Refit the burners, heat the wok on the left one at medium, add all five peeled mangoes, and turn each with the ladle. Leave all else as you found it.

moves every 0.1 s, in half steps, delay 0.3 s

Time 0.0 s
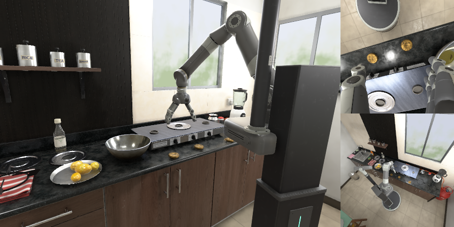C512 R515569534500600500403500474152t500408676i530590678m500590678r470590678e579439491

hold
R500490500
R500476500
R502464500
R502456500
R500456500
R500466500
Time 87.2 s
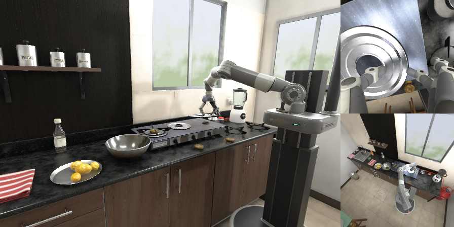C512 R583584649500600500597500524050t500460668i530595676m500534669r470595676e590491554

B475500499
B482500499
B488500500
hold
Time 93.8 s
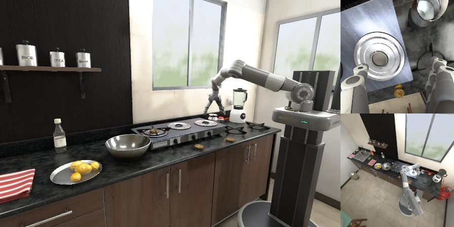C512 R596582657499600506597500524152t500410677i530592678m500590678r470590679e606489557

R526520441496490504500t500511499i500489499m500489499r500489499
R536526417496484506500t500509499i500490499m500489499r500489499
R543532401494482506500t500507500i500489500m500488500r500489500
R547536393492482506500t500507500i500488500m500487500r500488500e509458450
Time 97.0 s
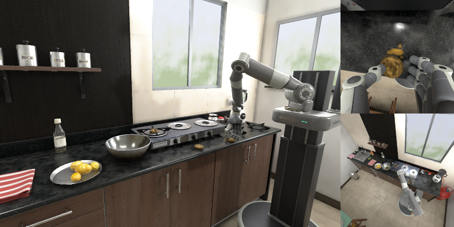C512 R621620599488599492582515555060t500457676i530540678m500540678r470539679e605480541

R488516490t500503501
R488514490t500501501i500498500m500498500r500498500
R490512490t500504500i500496499m500496499r500495499
R492512492502500494500t500504500i500495499m500496499r500494499
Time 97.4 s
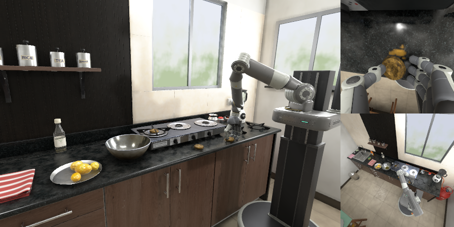C512 R619620598487599492582515555057t500459675i530539678m500539678r470540678e605481540

R494510492t500502501i500497500r500496500
R496508494502500498500t500502501i500499500m500499500r500499500
R498504496500500502500
R498502496496500506500
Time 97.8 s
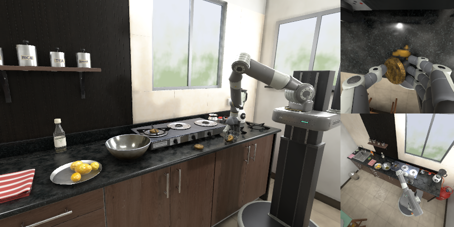C512 R617621596488599493582514555051t500461674i530535678m500536677r470535678e604481537

R498502498494500508500t500503500i500498500m500498500r500497500
R496500496494500508500t500503500m500497500
R494500496496500508500t500504500i500497500r500496500
R494500496496500508500t500505499i500497500m500496500r500497500
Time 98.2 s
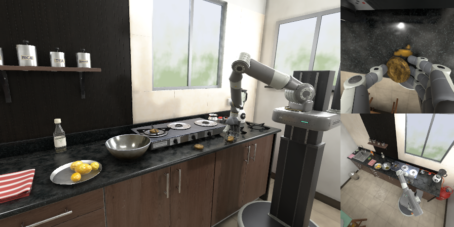C512 R616621596486599491582517555050t500462675i530535678m500536677r470536677e605481537

R496500496494500510500t500505499i500496500m500495500r500496500
R498500498492500510500t500506499i500496500m500494500r500496500
R498498498492500512500t500506499i500496500m500494500r500496500
R498498498492500514500t500506499i500496499m500494499r500496499
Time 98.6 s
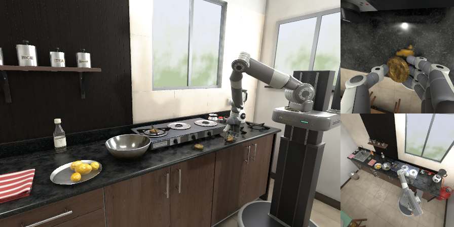C512 R615620595480597487581523554044t500466675i530532678m500534677r470532677e606479542

R500498500490500514500t500507499i500495499m500494499r500495499
R502496502488500516500t500507499i500495499m500494499r500495499
R500496500487500520500t500507499i500495500m500494500r500495500
R500496500485500524500t500507499i500495500m500494500r500495500
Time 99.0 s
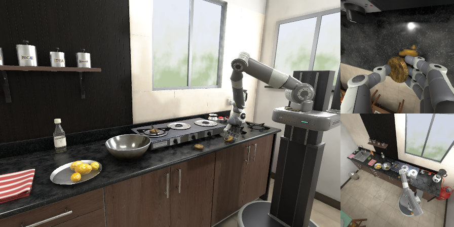C512 R615620595472594481578534552032t500472674i530527677m500528677r470527677e608478549

R502496500483500524500t500507498i500495499m500494499r500495499
R502498502488500518500t500507498i500494499m500493498r500494499
R500500502494500510500t500507498i500494499m500492498r500494499
Rt500508498
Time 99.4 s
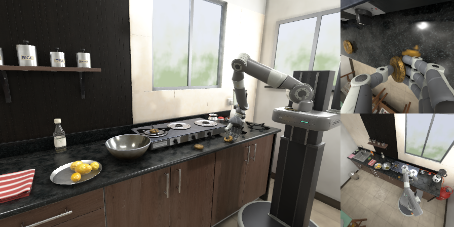C512 R614619594458586472572551548020t500479673i530521677m500523677r470521677e613478563

Rt500509497i500495499m500493498r500495499
Rt500511496i500495499m500492498r500495499
Rt500512496i500494499r500494499
Rm500491498
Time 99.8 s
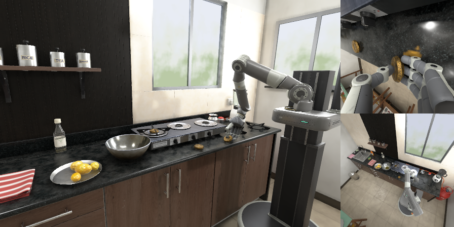C512 R614619595452582468568557546016t500480673i530518677m500520677r470518676e617480571

Rt500513495i500493498m500490497r500493498
Rt500515495i500492498m500489497r500492498
Rt500516494i500492497r500491497
R500496498
R500488498t500518493i500491497m500488496r500490497
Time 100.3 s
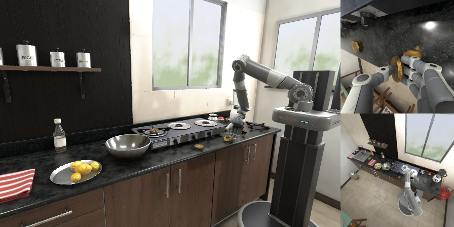C512 R614619595452582468568557546015t500481674i530518677m500520677r470517677e617480572

R500478500
R502468500t500519492i500490497m500487496
R502472500t500520491m500486496r500490497
R500486500
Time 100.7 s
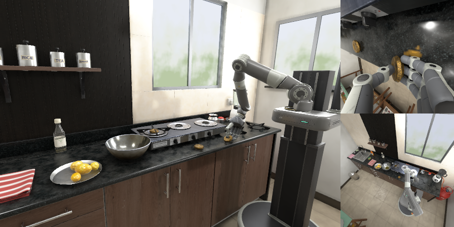C512 R614618594452582468568557546015t500481674i530517677m500519678r470517677e617479571

Rt500522490i500489496m500485495r500488496
Rt500523489m500484494
hold
R500486500t500525488i500489496m500483494r500487495
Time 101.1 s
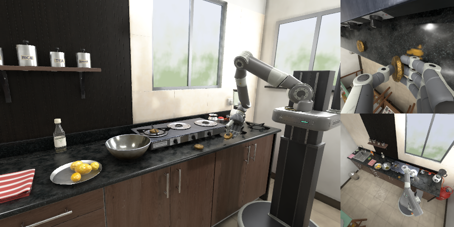C512 R615613594452582469568557546015t500481674i530516677m500519678r470516677e619474569

R498462502
R490434508
R480410517498500502500
R463404531
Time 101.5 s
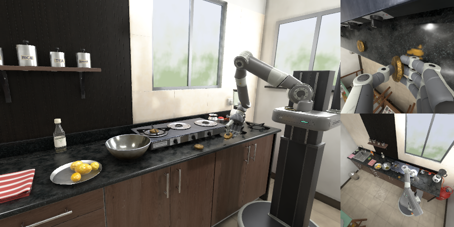C512 R614612595452582468568557546014t500481674i530515677m500519678r470516677e619473568

R445412545498500504500
R426432558496498504500
R414458570496498504500e484522510
R404482575498500504500
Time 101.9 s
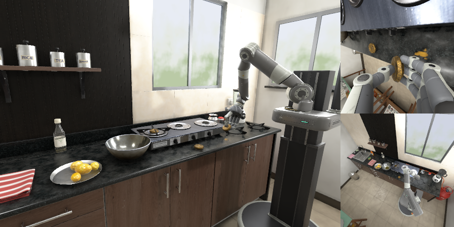C512 R610594599452582468568558545014t500481674i530515677m500519678r470516677e625461561

R400494577
R406498575498502504500
R416500570498502506500
R433500554
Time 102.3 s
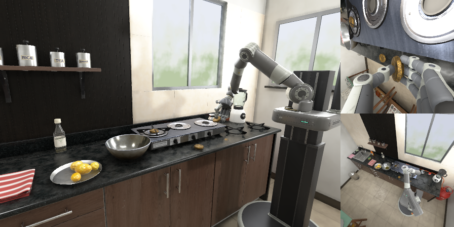C512 R591583613450580466566560544014t500481674i530515677m500519678r470516677e623464562

R455500535
R475500519502502504500
hold
R500500502
